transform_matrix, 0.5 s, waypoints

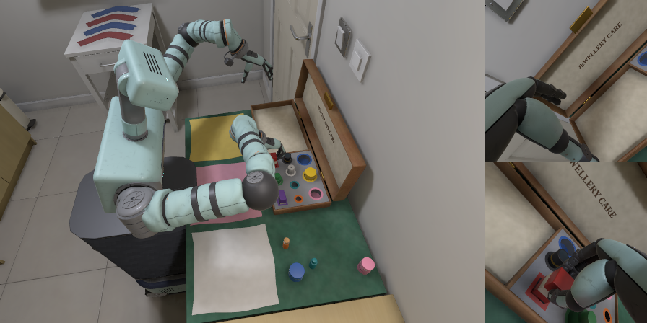R 513 31 75, 2 -2 -100, 100 0 2, 21, tips 13 23 104, 17 57 105, 4 57 105. L 494 249 263, 0 0 -100, -100 0 0, 81, tips 13 10 103, 18 -89 104, 3 -90 105. Base. Camera 374 -582 883, 3 60 -80, 99 -13 -7
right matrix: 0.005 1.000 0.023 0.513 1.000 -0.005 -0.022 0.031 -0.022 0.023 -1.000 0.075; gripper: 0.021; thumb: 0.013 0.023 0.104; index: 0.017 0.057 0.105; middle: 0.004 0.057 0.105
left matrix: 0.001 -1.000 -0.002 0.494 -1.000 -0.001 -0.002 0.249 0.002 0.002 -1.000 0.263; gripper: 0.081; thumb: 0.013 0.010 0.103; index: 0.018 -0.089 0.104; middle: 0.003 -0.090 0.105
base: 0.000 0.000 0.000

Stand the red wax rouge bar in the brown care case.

right matrix: 0.006 1.000 0.023 0.514 1.000 -0.005 -0.021 0.030 -0.021 0.023 -1.000 0.075; gripper: 0.006; thumb: 0.014 0.035 0.101; index: 0.018 0.049 0.103; middle: 0.003 0.053 0.104
left matrix: 0.001 -1.000 -0.001 0.494 -1.000 -0.001 -0.001 0.249 0.001 0.001 -1.000 0.262
